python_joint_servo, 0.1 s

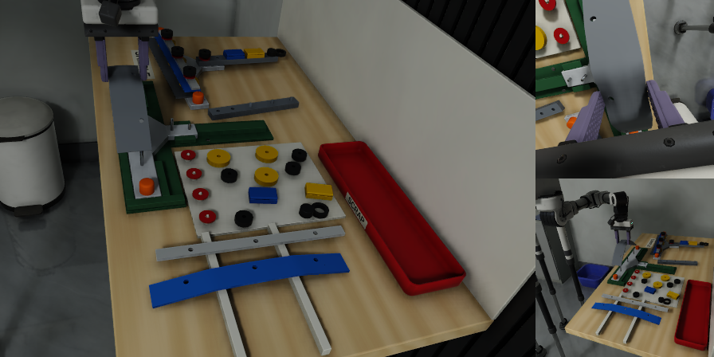R joints -93 89 80 136 83 97 45, 539 142 139, 0 -2 -100, -100 -3 0, 52. Torso joints 638. Base. Camera 512 -601 536, 31 71 -64, 95 -29 15
arm.servo_j([-1.630, 1.546, 1.398, 2.370, 1.453, 1.697, 0.791])
arm.gripper.move(0.052)
torso.move(0.638)
base.move(0.000, 0.000, 0.000)

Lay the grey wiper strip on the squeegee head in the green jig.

arm.servo_j([-1.645, 1.513, 1.474, 2.377, 1.530, 1.668, 0.819])
